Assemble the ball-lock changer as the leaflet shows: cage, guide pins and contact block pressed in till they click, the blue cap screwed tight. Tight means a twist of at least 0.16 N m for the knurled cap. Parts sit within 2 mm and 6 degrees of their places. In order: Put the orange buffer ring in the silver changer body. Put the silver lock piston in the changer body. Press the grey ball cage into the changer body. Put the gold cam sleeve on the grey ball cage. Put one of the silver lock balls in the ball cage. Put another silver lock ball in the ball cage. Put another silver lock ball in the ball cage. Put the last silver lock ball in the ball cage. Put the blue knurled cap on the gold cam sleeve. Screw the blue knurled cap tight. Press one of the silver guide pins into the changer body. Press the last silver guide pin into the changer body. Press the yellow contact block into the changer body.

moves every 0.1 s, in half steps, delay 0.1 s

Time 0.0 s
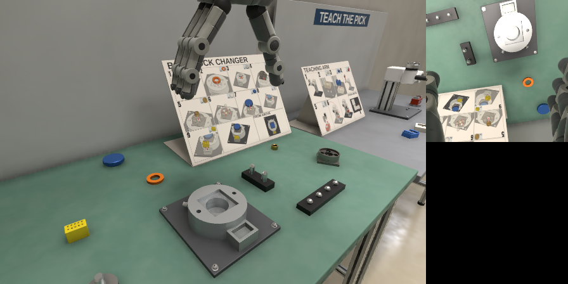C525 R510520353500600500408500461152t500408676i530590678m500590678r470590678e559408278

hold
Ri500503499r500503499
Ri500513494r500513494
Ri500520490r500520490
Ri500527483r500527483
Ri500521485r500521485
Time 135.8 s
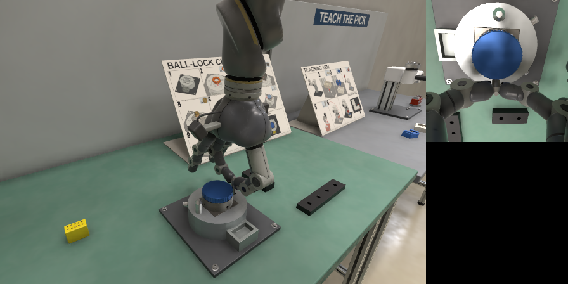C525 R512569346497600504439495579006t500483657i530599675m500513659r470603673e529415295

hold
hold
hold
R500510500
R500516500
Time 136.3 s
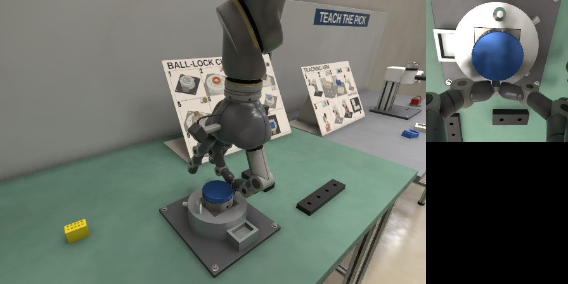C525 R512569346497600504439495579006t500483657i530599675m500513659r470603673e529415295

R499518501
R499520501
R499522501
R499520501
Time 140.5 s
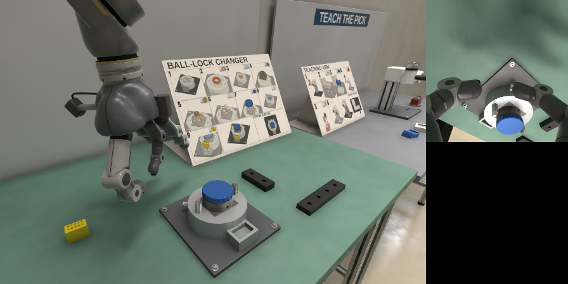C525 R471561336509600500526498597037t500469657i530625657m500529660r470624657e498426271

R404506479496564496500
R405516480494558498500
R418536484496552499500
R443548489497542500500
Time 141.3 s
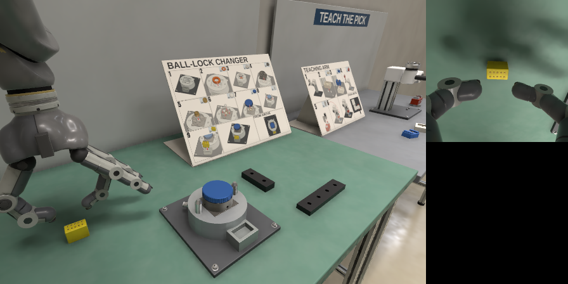C525 R441573329509599489583499555037t500469657i530625657m500529660r470624657e481449268

hold
hold
R503514500500498500500
R504526498500496500500
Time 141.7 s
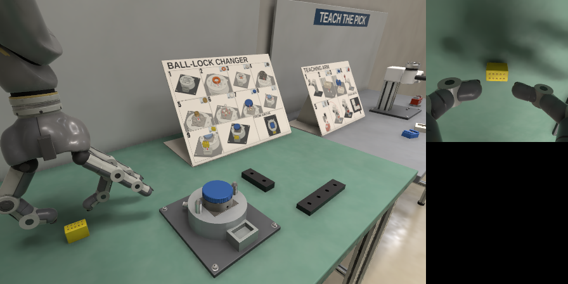C525 R441573329508599489583500555037t500469657i530625657m500529660r470624657e481449268

R503528500
R501522501e493516499
R500514500
R500508500
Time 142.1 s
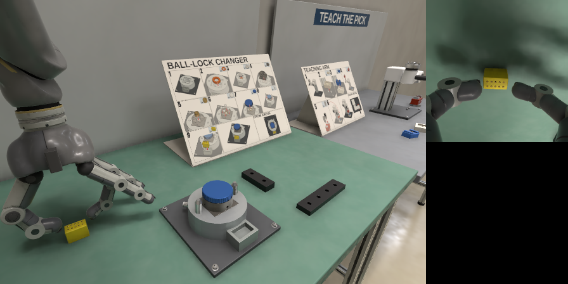C525 R442578329508599489582500557037t500469657i530625657m500529660r470624657e479453269

R500502500
hold
hold
Rt500505500m500495500
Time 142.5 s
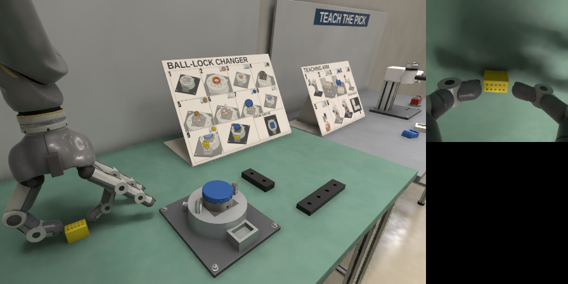C525 R442579329508599489582500557037t500469657i530625657m500529660r470624657e479453269

hold
Rm500495500
Rt500503500m500495500
Rm500495500
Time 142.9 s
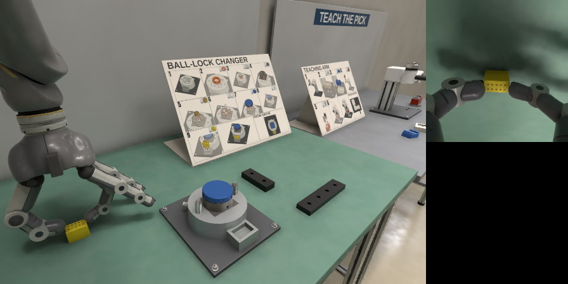C525 R442579329508599489582500557027t500473658i530625657m500524660r470624657e479453269

Rt500499500m500498499
Rt500502498i500495504m500494496r500496504
Rt500505497i500493506m500489495r500493506
Rt500507496i500493506m500489495r500493506
Rt500508496i500492506m500488495r500492506
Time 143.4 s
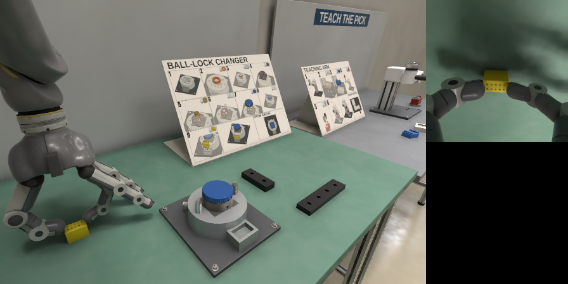C525 R442579329508599489582500557026t500473658i530620661m500522659r470620661e479453269

R500490500i500492506r500492506
R501472501i500492506r500492506
R506450500i500492505r500492505
R514430499i500492505r500492505
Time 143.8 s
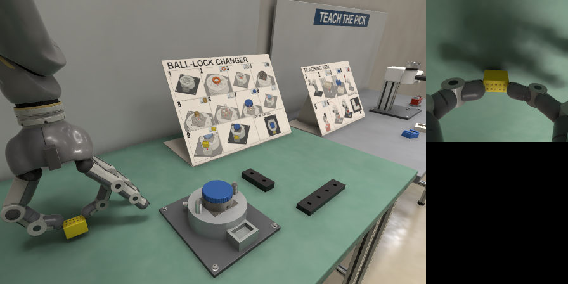C525 R442575329508599489582500557026t500473658i530611668m500522660r470611668e480451268

R530420500500498500500i500493504
R551424497i500493504r500494503
R573442496499498499500
R589468496i500495502r500496502
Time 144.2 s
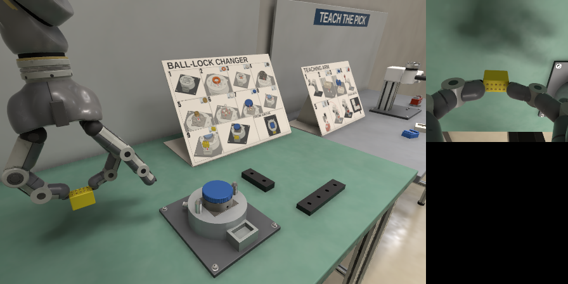C525 R450559328507599489582500557026t500473658i530602673m500522660r470602673e487439265

R597488496499498499500r500495502
R600496495499496499500i500497501
R600498495t500508496i500497501r500496502
R600500495500498497500e531468498
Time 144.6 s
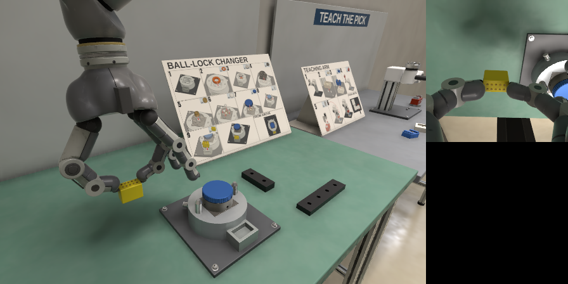C525 R472556328507599489581501559026t500473658i530597675m500522660r470597675e496427264

R600500495500498497500e531472501
R600500495e534470506
R602502497499498499500e536472511
R599506494499496499500
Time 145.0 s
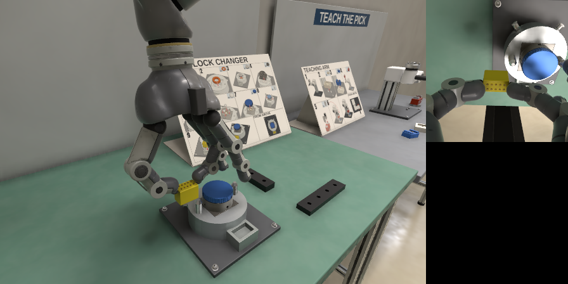C525 R495556327508599489580500560026t500473658i530595676m500522660r470595676e504420265

R590518495
R576534495501498499500
R552542498
R525540498
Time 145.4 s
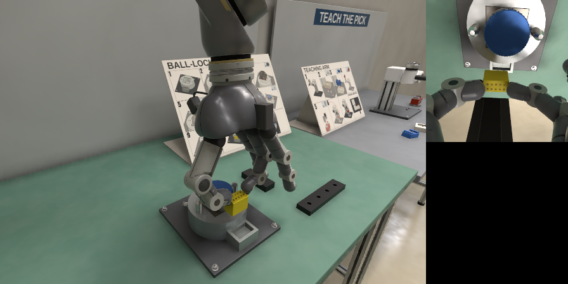C525 R513562326508599489579500562026t500473658i530595676m500522660r470595676e510416270

R508530499
hold
R500502500
hold
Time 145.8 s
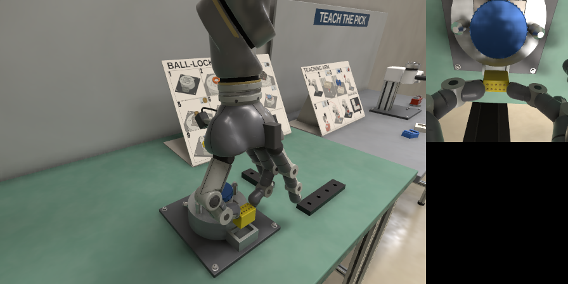C525 R515567326509599489578500562026t500473658i530595676m500522660r470595676e508419274

hold
R499502501501502499500
R500508500
R499514499500502500500
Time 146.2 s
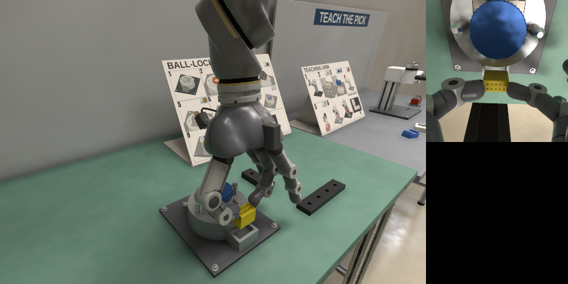C525 R515567326509599490579499561026t500473658i530595676m500522660r470595676e507419274

R500516500
R500514500
R500512500
R500508500
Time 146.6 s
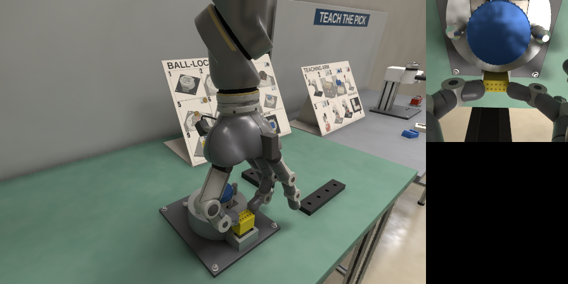C525 R515571326509599489579499561026t500473658i530595676m500522660r470595676e506421276

R500504500
R500506500
R500508500
R500506500
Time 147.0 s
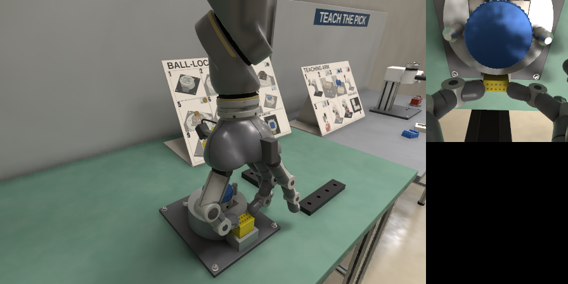C525 R515572326509599489579499561026t500473658i530595676m500522660r470595676e505422277

hold
hold
R500506500t500510495i500501500m500485494r500500499
R500510500t500516492i500502499m500477488r500502499
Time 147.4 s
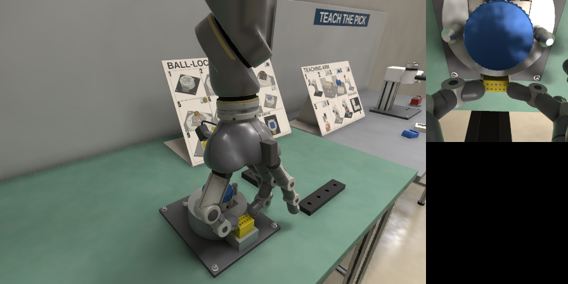C525 R515573326509599489579499561026t500473658i530595676m500522660r470595676e504423277

R500514500t500517491i500501500m500474486r500501499
R500518500t500518490i500499500m500473485
R500522500r500499501
R500524500t500518492m500472485r500499501
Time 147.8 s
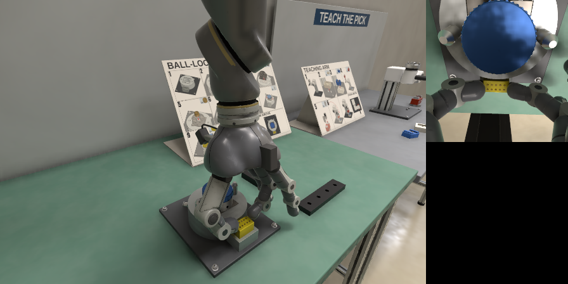C525 R515575326509599490579499561026t500473657i530596676m500523659r470596675e504424279

R500524500
hold
R500514500
R500504500
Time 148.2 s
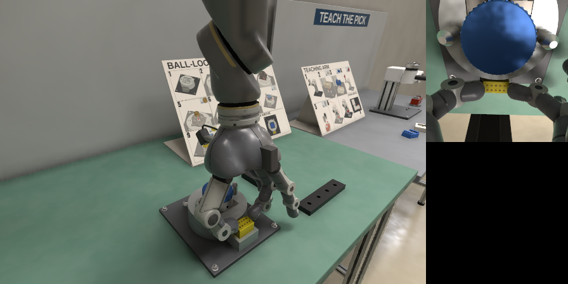C525 R515575326508599490580500561026t500473657i530595676m500523658r470595676e504424279

R500496500
R500492500
hold
R500494500
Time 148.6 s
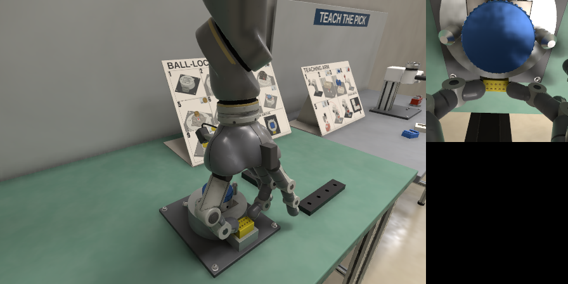C525 R515574326509599489580499561025t500473659i530595676m500522661r470595676e504424278

Rt500518489i500499501m500472482r500499500
hold
Rt500514492m500478487
Rt500505498i500500499m500492497r500501500
Rt500499500m500501500
Rt500498500i500501499m500502500
Rt500496500m500504500
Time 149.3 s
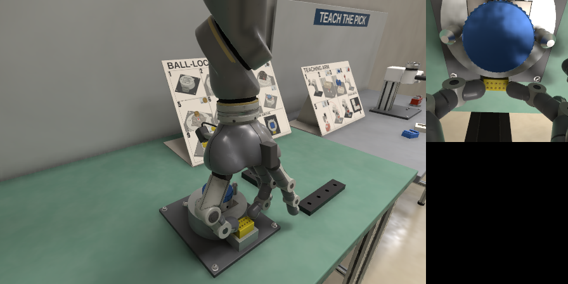C525 R515574326509599489579499561025t500473659i530594676m500522661r470595676e504423278

Rt500494500i500506498m500507500r500505497
Rt500489501i500514493m500514502r500516491
Rt500489504i500521488m500513505r500522486
Ri500519488r500518488
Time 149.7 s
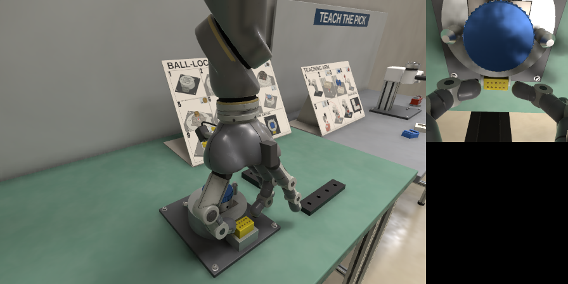C525 R515573326509599489579499561043t500466660i530604671m500532663r470605671e504423278

Rt500496502i500515489r500514490
Ri500509493r500509493
hold
Ri500503498
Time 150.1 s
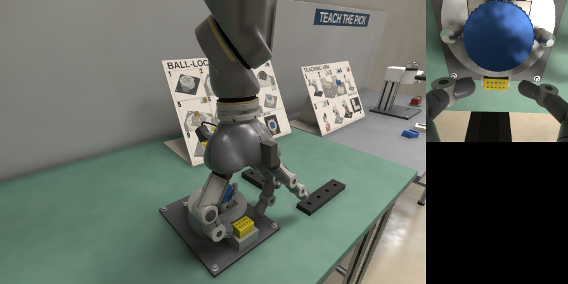C525 R515573326509599489579499561055t500460663i530623658m500538666r470623658e504423278

Rr500503497
Rt500499501
Ri500501499r500505496
hold
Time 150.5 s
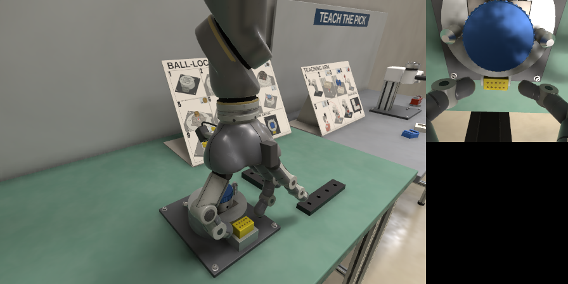C525 R515573326509599489579499561056t500459663i530623658m500538666r470622660e504423278

Rr500503497
R500498500
R500482500
R500460500t500501500
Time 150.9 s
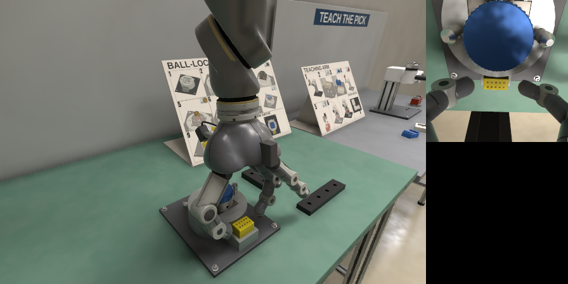C525 R515573326509599489579499561056t500459664i530623658m500538666r470625656e504423278

R500436500
R500422500
R500420500
R500424500
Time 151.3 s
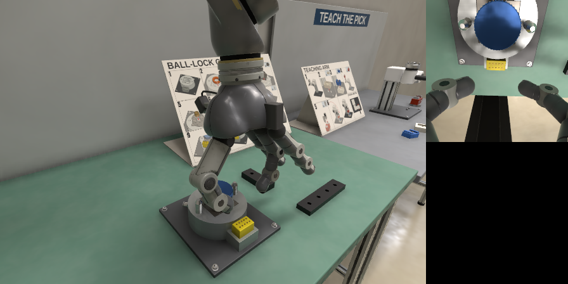C525 R515558326508599490580499561056t500459664i530623658m500538666r470625656e512415270

R500440500e532474467
R500458500
R497478500r500499501
hold
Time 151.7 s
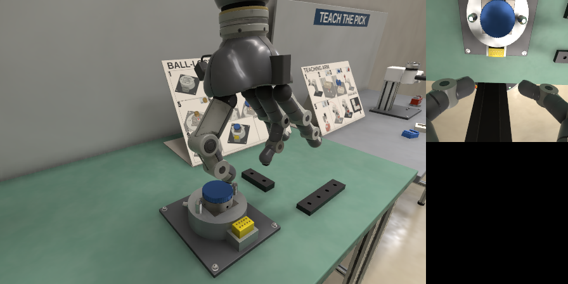C525 R515546326509599490580499561056t500459664i530623658m500538666r470625656e520409263

hold
hold
hold
hold
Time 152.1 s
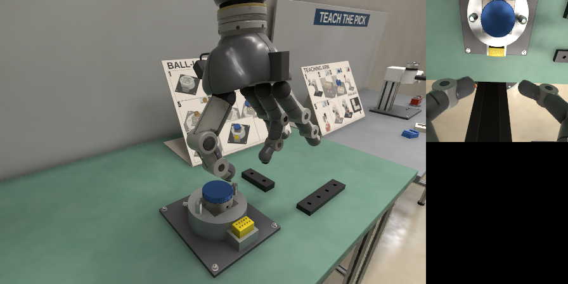C525 R515546326509599489579499561056t500459664i530623658m500538666r470624657e520409263

hold
hold
hold
hold
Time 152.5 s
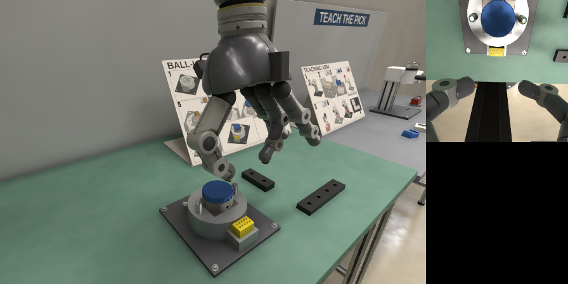C525 R515546326509599489579499561056t500459664i530623658m500538666r470624657e520409263

hold
hold
hold
hold
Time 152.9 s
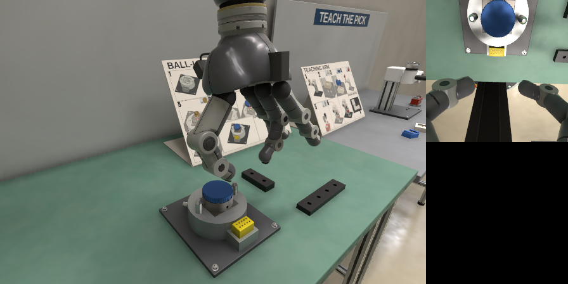C525 R515546326509599489579499561056t500459664i530623658m500538666r470624657e520409263

done
